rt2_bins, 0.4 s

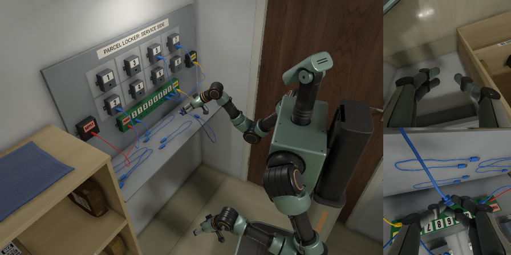R 636 -256 992, 76 8 -64, 9 97 22, 1, tips 0 -10 144, 12 15 147, -12 1 142. L 367 231 713, 56 -11 -82, 47 86 20, 26, tips 0 22 145, 12 -22 147, -12 -21 146. Base. Camera 98 849 1849, 32 -71 -62, -93 -37 -5

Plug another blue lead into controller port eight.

0 140 125 128 161 142 79 255 128 128 128 128 128 128 128 128 128 128 128 128 128 128 128 201 128 128 128 128 128 128 128 128 128 128 128 128
